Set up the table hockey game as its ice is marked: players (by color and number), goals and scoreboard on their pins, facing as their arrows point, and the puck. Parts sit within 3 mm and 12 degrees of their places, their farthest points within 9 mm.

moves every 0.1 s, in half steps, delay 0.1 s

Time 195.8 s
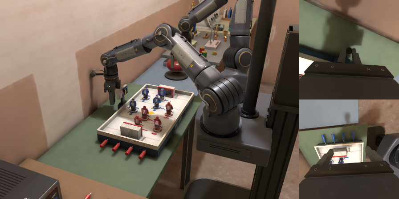C529 R542648602500600500592500460103e603540594 L453677568499600500510500599018e518586538

L529386486500466500500e544442490
L551406476500464500500e559434487
L577440463500462500500e575430486
L594474454499462498500e586436488
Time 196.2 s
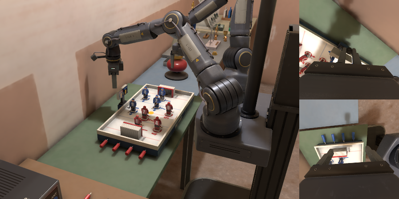C529 R542648602500600500592500460103e603540594 L459654565499600500486500599018e528572535

L607504448499462498500e592446489
L609520447500460500500e589458489
L613532446500458500500e589466489
L609542447499460498500e578478494
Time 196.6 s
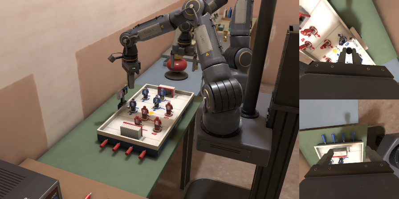C529 R542648602500600500592500460103e603540594 L480653556500600500459499591018e547560532

L590560454499466498500
L564574467500474500500
L535578481500484500500
L513570491500492500500
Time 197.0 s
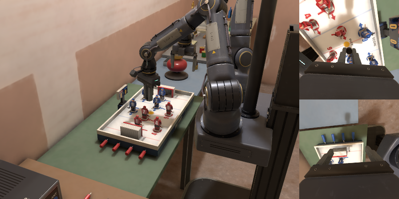C529 R542648602500600500592500460103e602540594 L499666546500600500437500578018e559558532

L503552498
L502530499
L502516499
L501510497
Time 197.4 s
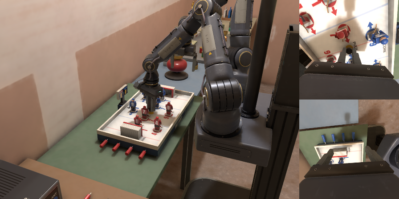C529 R542648602500600500592500460103e602540594 L501677546500600500434500575018e554562537

hold
hold
hold
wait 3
L502502499
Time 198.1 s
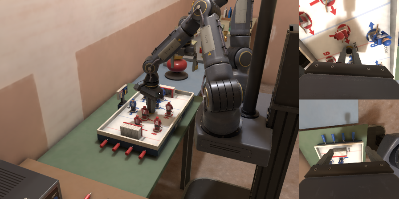C529 R542648602500600500592500460103e602540594 L501679546500600500434500575018e554563537

L502504499
L502504499
L500504500
hold
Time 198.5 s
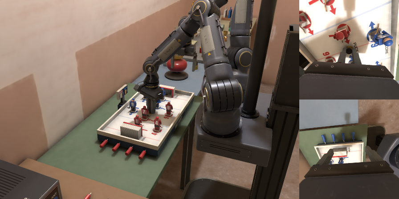C529 R542648602500600500592500460103e602540594 L501680546500600500434500575018e553563537

hold
L501500497500500500517
hold
hold
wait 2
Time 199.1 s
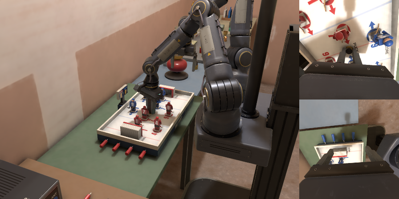C529 R542648602500600500592500460103e602540594 L501680546500600500434500575028e553564538

L502498499
L502496499
L502488499
L501478497
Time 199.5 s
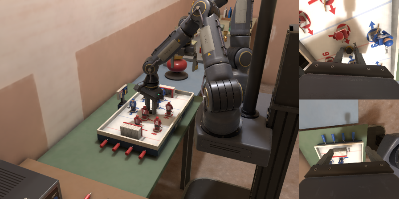C529 R542648602500600500592500460103e602540594 L501680546500600500434500575035e553563538

L501458497e524486489
L502440499
L502422499
L502408499
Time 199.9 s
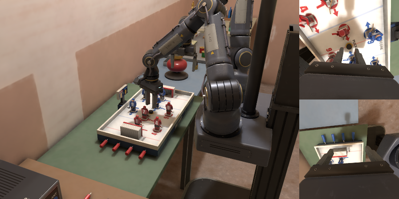C529 R542648602500600500592500460103e602540594 L501670546500600500434500575035e558560535

L501406497
L501412497
L501426497e525482476
L501444497
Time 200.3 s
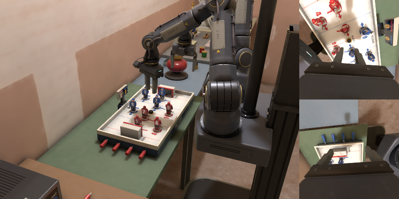C529 R542648602500600500592500460103e602540594 L501650546500600500434500575035e565553526

L502464499
L502476499
hold
L501496497
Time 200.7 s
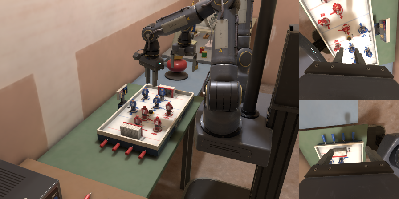C529 R542648602500600500592500460103e602540593 L501643546500600500434500575035e568551523

hold
hold
hold
hold
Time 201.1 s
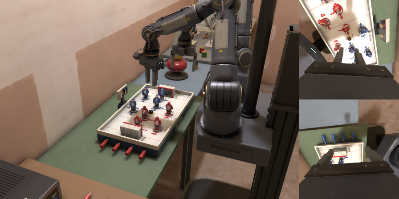C529 R542648602500600500592500460103e602540594 L501643546500600500434500575035e568551523

hold
hold
hold
hold
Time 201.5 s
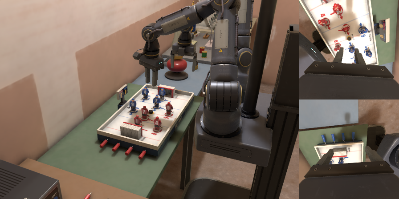C529 R542648602500600500592500460103e602540594 L501643546500600500434500575035e568551523

done
